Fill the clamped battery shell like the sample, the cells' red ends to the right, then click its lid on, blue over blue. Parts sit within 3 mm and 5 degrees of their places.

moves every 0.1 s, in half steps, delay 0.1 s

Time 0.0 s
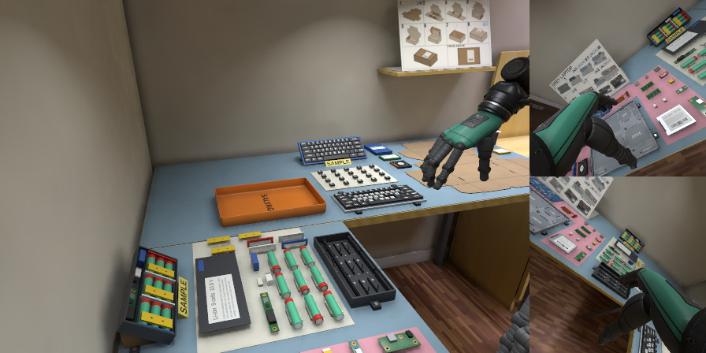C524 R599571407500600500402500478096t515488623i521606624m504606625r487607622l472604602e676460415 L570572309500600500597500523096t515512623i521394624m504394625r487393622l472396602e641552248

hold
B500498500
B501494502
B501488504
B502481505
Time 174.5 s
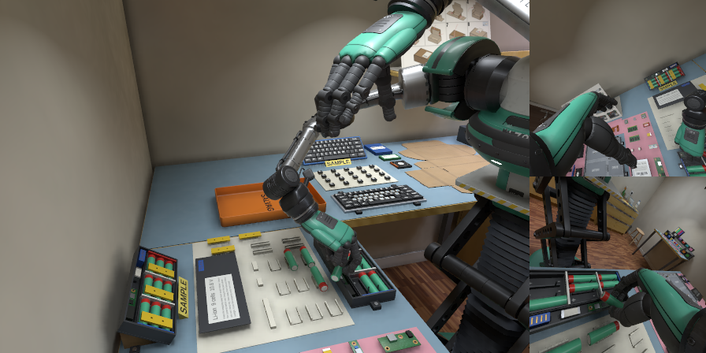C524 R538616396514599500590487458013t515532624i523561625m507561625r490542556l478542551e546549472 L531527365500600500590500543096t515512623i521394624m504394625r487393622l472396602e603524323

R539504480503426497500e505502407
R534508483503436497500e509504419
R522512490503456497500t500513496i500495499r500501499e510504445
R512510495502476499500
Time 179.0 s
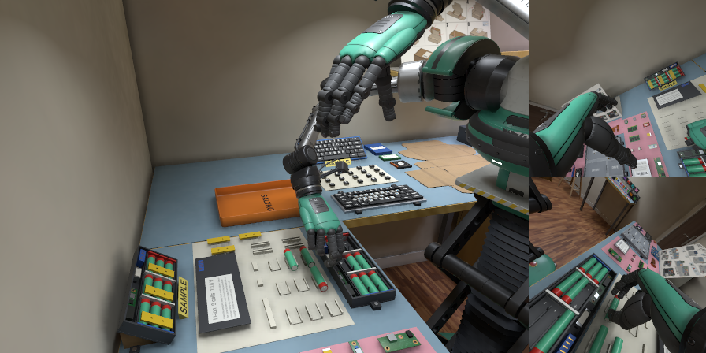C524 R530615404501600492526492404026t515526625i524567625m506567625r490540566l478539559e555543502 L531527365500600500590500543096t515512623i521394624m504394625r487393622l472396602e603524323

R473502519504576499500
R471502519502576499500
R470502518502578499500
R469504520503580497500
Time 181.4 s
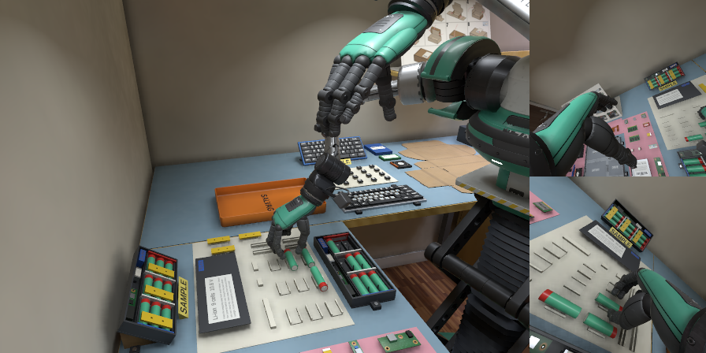C524 R512621417501600501402501480026t515526625i524567625m506567625r490540566l478539559e556548502 L531527365500600500590500543096t515512623i521394624m504394625r487393622l472396602e603524323

R502522501
R502514499
R500506500
hold
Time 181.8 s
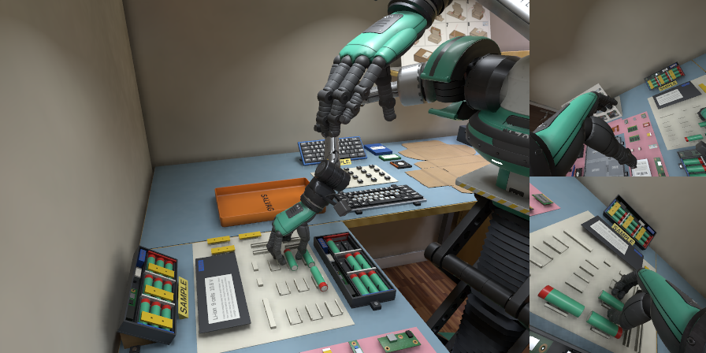C524 R512625417501600502402501480026t515526625i524567625m506567625r490540566l478539559e556550501 L531527365500600500590500543096t515512623i521394624m504394625r487393622l472396602e603524323

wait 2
Rt500506500i500495500m500495500
hold
Rt500501500i500494500m500495500
Ri500494500m500495500
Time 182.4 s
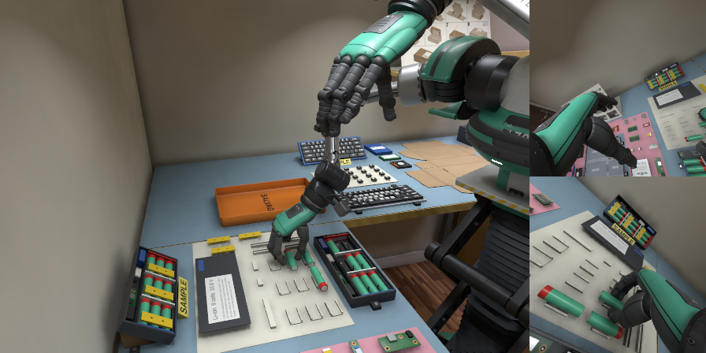C524 R512625417501600502402501480020t515528625i524564626m506564625r490540566l478539559e556550501 L531527365500600500590500543096t515512623i521394624m504394625r487393622l472396602e603524323

Ri499499500m500498500
Rt500508498i499498499m500499499
Rt501512497i499497498m500499498r500500498l501500498
Rr500500497
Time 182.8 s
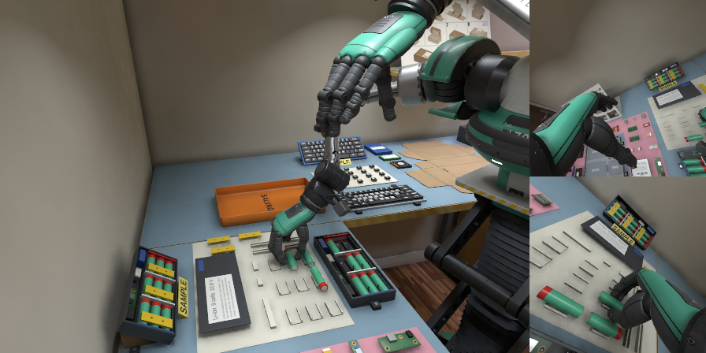C524 R512625417501600502402501480019t515527625i524562626m506561625r490540566l478539559e556550500 L531527365500600500590500543096t515512623i521394624m504394625r487393622l472396602e603524323

R500496500t501508498m500498499l501500497
R500486500i499496499m500497499r500500497
R510468503503502497500t500507499i499495499m500496499l500500498
R527446508505502491500t500508498r500501497l500500498e498472512
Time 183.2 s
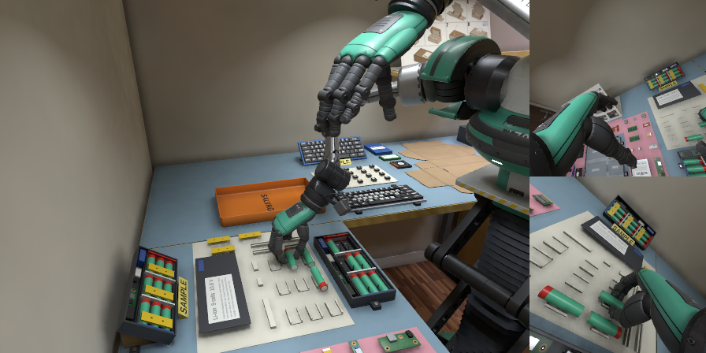C524 R512624417501600502402501480015t515532624i524561625m507562624r490540562l479540557e556550501 L531527365500600500590500543096t515512623i521394624m504394625r487393622l472396602e603524323

R554440514507500483500t501510498i499494499m499496499l500500498
R579450523510500474500t501512497i499494498m499495498r500501498l500501498
R598468529514500469500i499493498m499494498r500501498l501501498
R605480533515502465500
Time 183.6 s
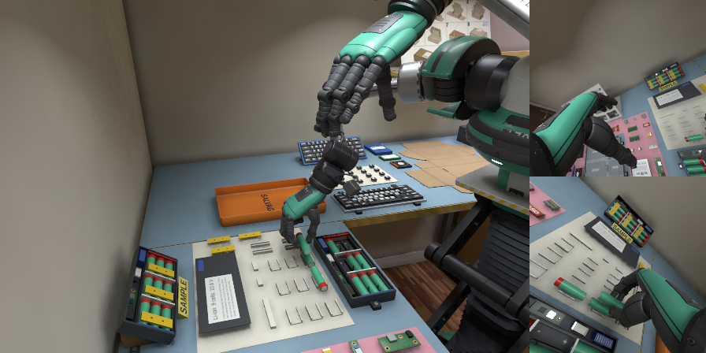C524 R522614420511599506403512481014t515532624i523561626m506561625r490541559l479540554e557545504 L531527365500600500590500543096t515512623i521394624m504394625r487393622l472396602e603524323

R603494533515502465500r500501498l500501498
R595504530512500468500
R575518522510500474500e504498507
R550530515507500483500t501513496r499501499
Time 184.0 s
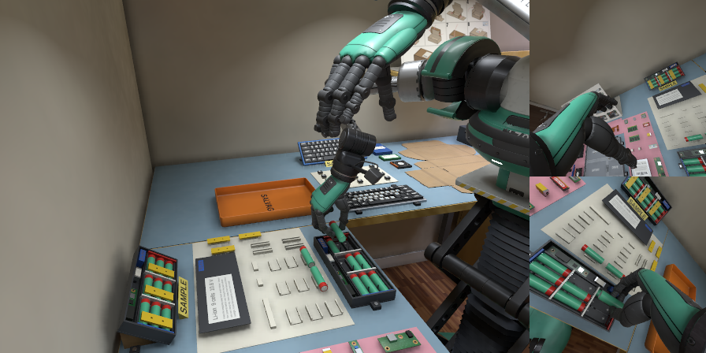C524 R545612427535592515409537484013t515532624i523560625m506561625r490542557l478541552e559543508 L531527365500600500590500543096t515512623i521394624m504394625r487393622l472396602e603524323

R525532507505500491500
R510526503
R502514501
hold
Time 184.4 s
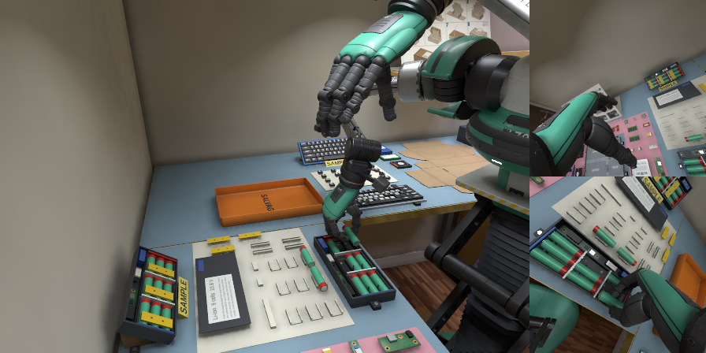C524 R550617428541590517411543485013t515532624i523560626m506561625r490543556l478541552e559545507 L531527365500600500590500543096t515512623i521394624m504394625r487393622l472396602e603524323

R500500500
hold
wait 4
R499500502498502499500
hold
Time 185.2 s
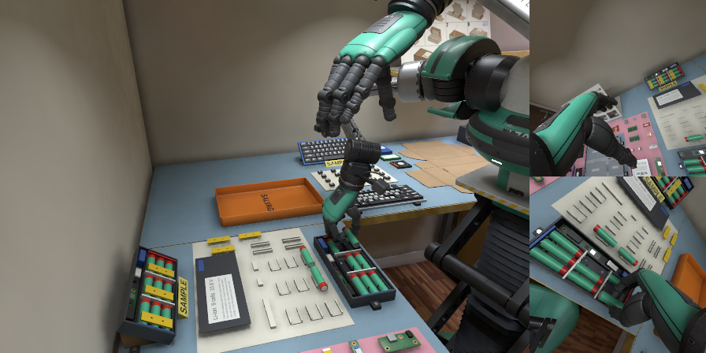C524 R550618428541590517411543485013t515532624i523560626m506561625r490543556l478541552e559545507 L531527365500600500590500543096t515512623i521394624m504394625r487393622l472396602e603524323

R499502502496502501500
R501506502
R501508502498502499500
R501508498
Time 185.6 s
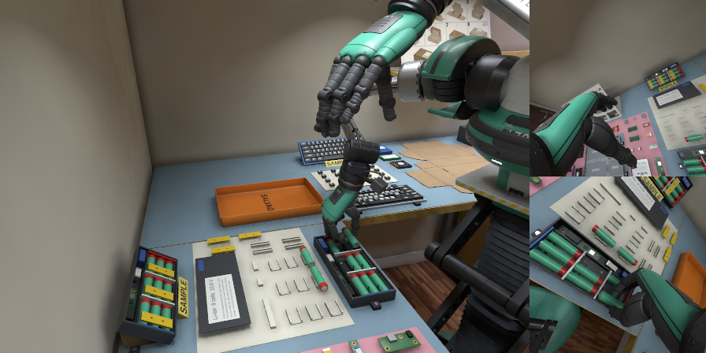C524 R550619429541590515411543486013t515532624i523560626m506561625r490543556l478541552e560545509 L531527365500600500590500543096t515512623i521394624m504394625r487393622l472396602e603524323

R501508498496500499500
R500508500492500500500
R499506502490500499500
R499506502490500499500
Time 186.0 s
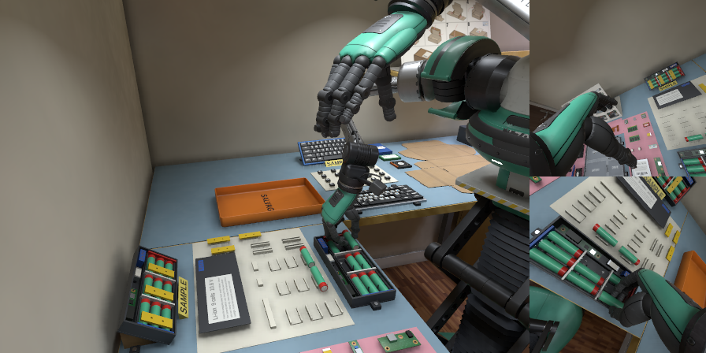C524 R550621428541590511411543485013t515532624i523560626m506561625r490543556l478541552e561545510 L531527365500600500590500543096t515512623i521394624m504394625r487393622l472396602e603524323

R501504502492500498500
hold
hold
hold
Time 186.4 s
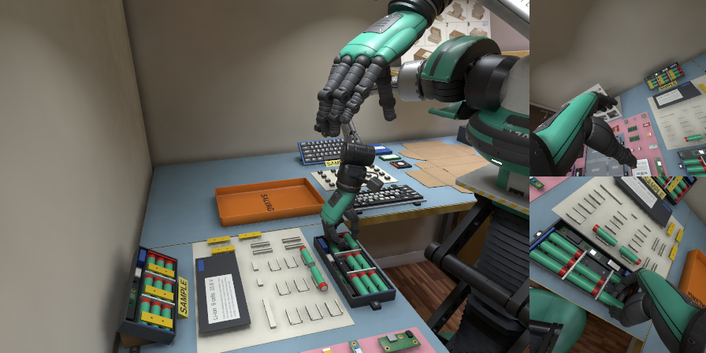C524 R550621429542590507411543483013t515532624i523560626m506561625r490543556l478541552e562544512 L531527365500600500590500543096t515512623i521394624m504394625r487393622l472396602e603524323

Rt501506498i500496499m500497499
Rt499500500i500499500m500499500
R500498500t500499500i500501500m500501500
Rt500499500i500502500m500502500
Rt500499500i500503500m500503500
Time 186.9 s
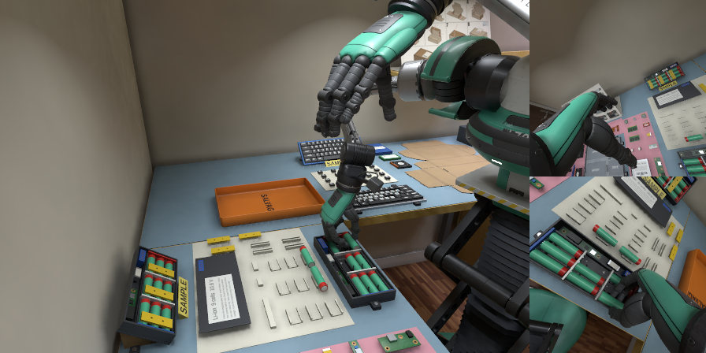C524 R550621429542590507411543483016t514530625i524561626m506562625r490543556l478541552e562544512 L531527365500600500590500543096t515512623i521394624m504394625r487393622l472396602e603524323

Rt500498500i500503500m500503500
Rt500496500i500505500m500506500r500499502l500499502
Rm500507501r501497504l501497503
Rt501498500i500502500m500508501r500498506l501498505
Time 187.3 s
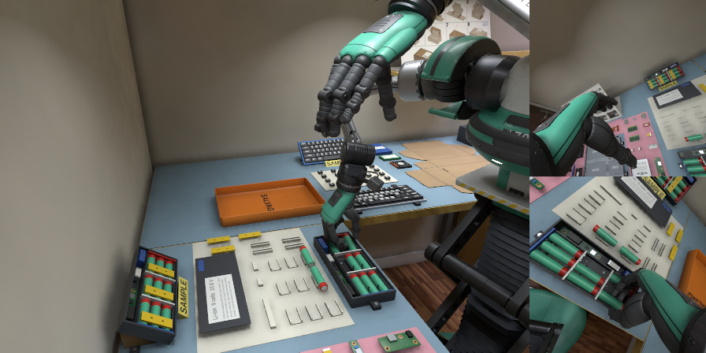C524 R550621429542590507411543483021t514528624i524565626m506563624r490542557l478541552e562544512 L531527365500600500590500543096t515512623i521394624m504394625r487393622l472396602e603524323

Rm501508502r500500504
R498496499m501509502r500499503l500500503
R496488499r500500502
R496474499m501509502r500500502l500500502
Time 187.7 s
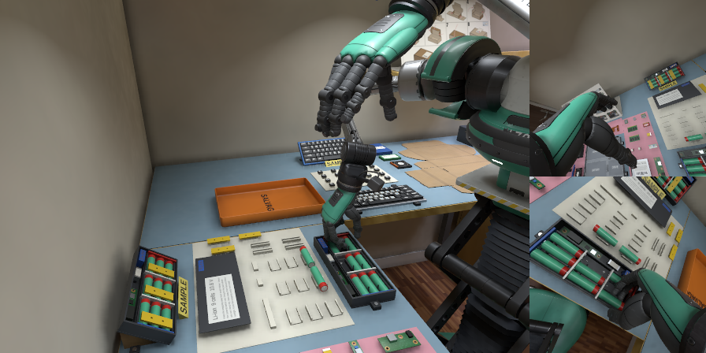C524 R550621429542590507411543483025t515526624i524567626m506565625r490540563l479539557e563544512 L531527365500600500590500543096t515512623i521394624m504394625r487393622l472396602e603524323

R498458499r500500502
R488458497499500504500m500499500r500500502l500500502
R470470489498500514500m499495499
R446484480496500526500m499494499
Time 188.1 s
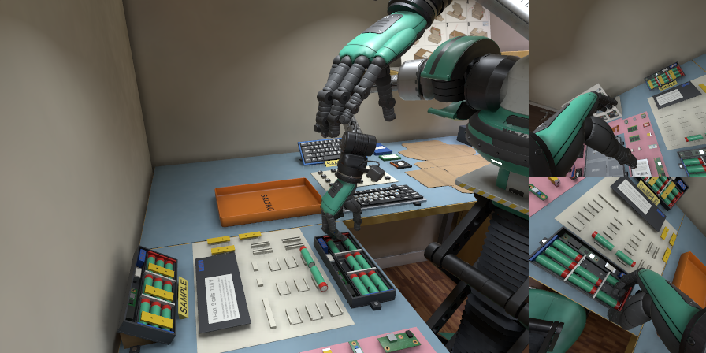C524 R548613428540591507410541483029t515526624i524567626m507572626r490540565l478539559e562542512 L531527365500600500590500543096t515512623i521394624m504394625r487393622l472396602e603524323

R419490470493498538500l501500500
R406496464491498543500e483508478
R408504466493498544500e483510474
R429518473494500536500
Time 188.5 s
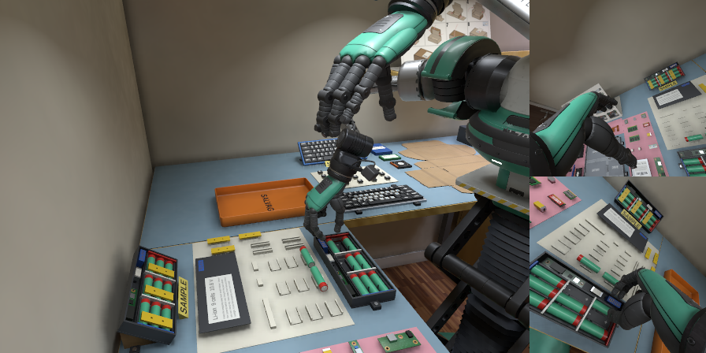C524 R531612422516599503403516480026t515526624i524567626m506568625r490540566l479539560e559544508 L531527365500600500590500543096t515512623i521394624m504394625r487393622l472396602e603524323

R457534483495500524500
R479540492498500512500
R492530498
R498516499499500502500
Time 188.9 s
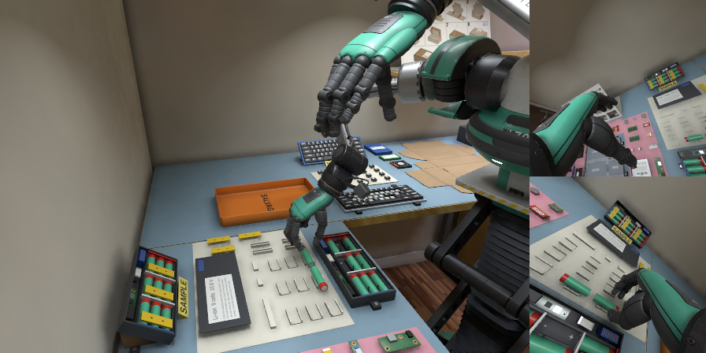C524 R522618419502600502402502480026t515526624i524567626m506568625r490540566l479539560e558547505 L531527365500600500590500543096t515512623i521394624m504394625r487393622l472396602e603524323

hold
hold
hold
hold
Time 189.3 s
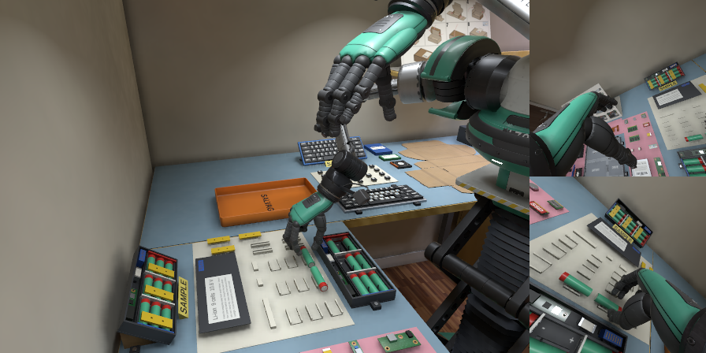C524 R522620419501600501402501480026t515526624i524567626m506568625r490540566l479539560e558548505 L531527365500600500590500543096t515512623i521394624m504394625r487393622l472396602e603524323

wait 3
R502504501
R502508501
R502518501
R500524500
R500522500
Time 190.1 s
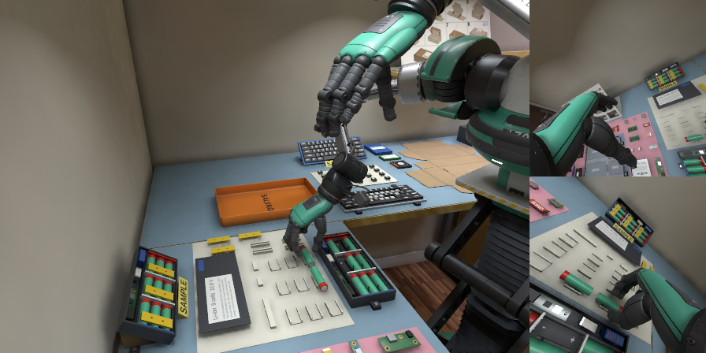C524 R522622419501600501402501480026t515526624i524567626m506568625r490540566l479539560e558548505 L531527365500600500590500543096t515512623i521394624m504394625r487393622l472396602e603524323

R500514500
R500506500
hold
hold
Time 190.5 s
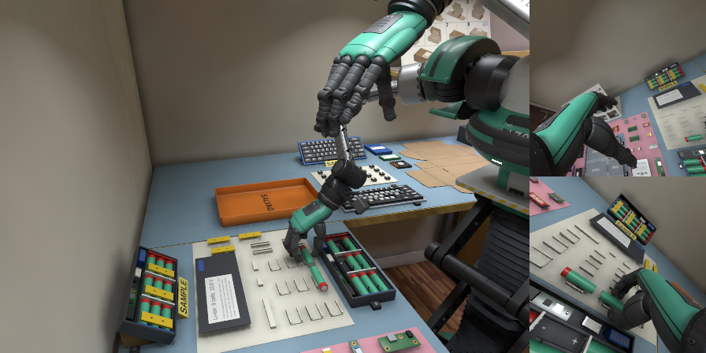C524 R522625419501600501402501480026t515526624i524567626m506568625r490540566l479539560e558550504 L531527365500600500590500543096t515512623i521394624m504394625r487393622l472396602e603524323

Rt500503500i500496500m500497500
Rt500505500i500494500m500495500
Rt500505500i500493500m500495500
Rt500499500i500493500m500495500
Ri500499500m500495500
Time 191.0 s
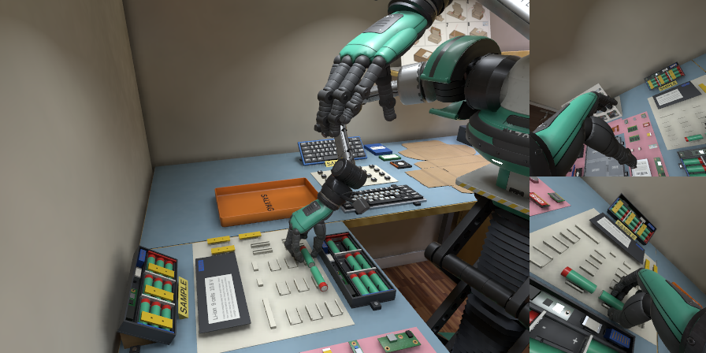C524 R522625419501600501402501480020t515528625i524563626m506563625r490540566l479539560e558550504 L531527365500600500590500543096t515512623i521394624m504394625r487393622l472396602e603524323

Ri500499499m500497500
Rt500509498i499495498m500499499
Rt501512497i499493498m500498498r500501498l500500498
R502498501t501511498r500500497l500500497
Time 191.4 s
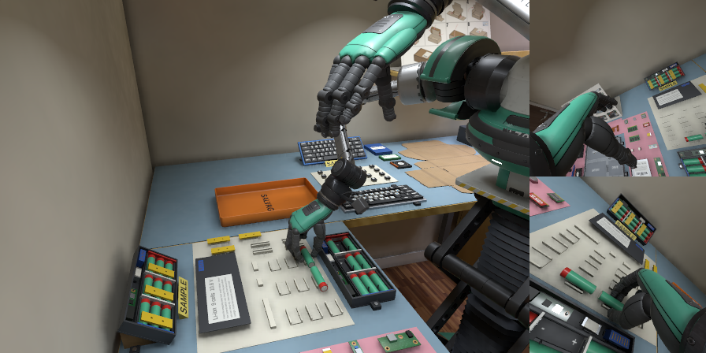C524 R522625419501600501402501480017t515529624i524561626m506561626r490540566l479539560e558550504 L531527365500600500590500543096t515512623i521394624m504394625r487393622l472396602e603524323

R502490501t501507499m500497499r500500497
R502478501i499493498r500500497l500500498
R500454500t501508498m500496498l501501498
R500438500t501510497i499493498m500496498r500500497l501501498
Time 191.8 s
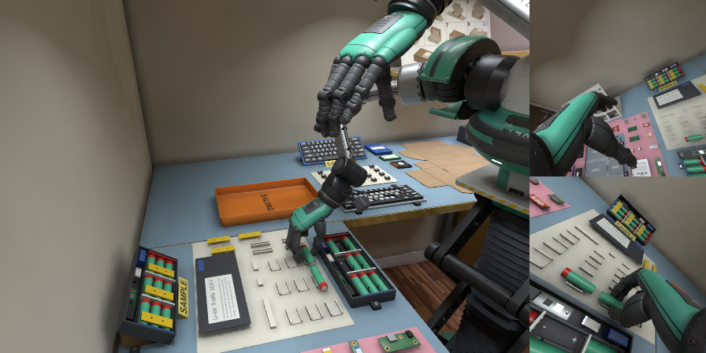C524 R522623419501600501402501480014t515531624i524559626m506561625r490540562l479539557e558549505 L531527365500600500590500543096t515512623i521394624m504394625r487393622l472396602e603524323

R512436495t501512497m500495498l501501498
R526448489502500499500t501513497i498492498r500501497l500500498e492482498
R551466476506500495500t502514496l500500498
R573484463511500493500
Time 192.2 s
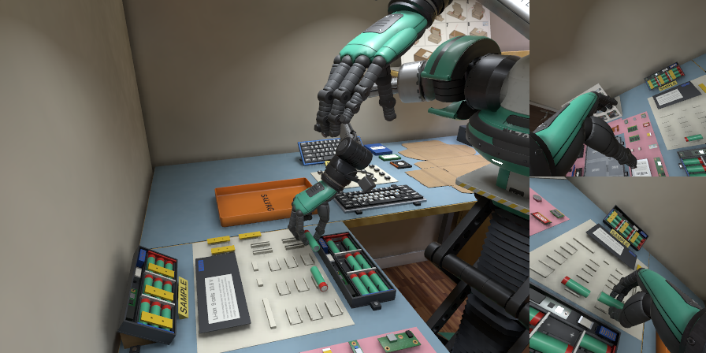C524 R524611418501600502402502480013t514531624i524559626m507560625r490541559l479540554e558545506 L531527365500600500590500543096t515512623i521394624m504394625r487393622l472396602e603524323

R583502460511500493500r499501498l500501498
R575516464511500493500
R551530476
R527540487503500497500r500501499l500501499
